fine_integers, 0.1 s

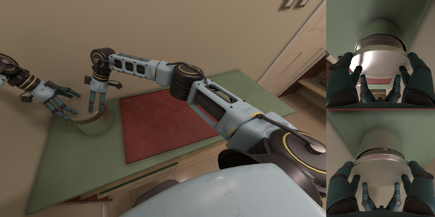R 595 88 165, 8 50 -86, -99 16 0, 112, tips 19 -66 131, 19 68 130, -19 58 133, -19 -58 133. L 610 188 171, -6 -39 -92, 99 -15 0, 112, tips 19 66 131, 19 -67 130, -19 -53 134, -19 54 135. Base. Camera 123 -32 566, 56 -28 -78, -45 -89 0
59452,8821,16539,-17503,20547,4768,11170,1858,-6623,13053,1857,6831,12964,-1857,5800,13304,-1857,-5803,13336,60958,18775,17133,21611,18486,-4454,11170,1931,6647,13067,1857,-6721,13040,-1857,-5260,13426,-1857,5378,13468,0,0,0

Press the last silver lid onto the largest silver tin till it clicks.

59631,9297,16275,-17430,20463,4840,10159,1859,-5621,13400,1957,5135,13512,-1857,4838,13543,-1857,-4850,13575,61154,18881,16885,21614,18456,-4392,10285,1832,6150,13266,1857,-5918,13341,-1857,-5573,13375,-1857,5685,13416,-4,-10,2
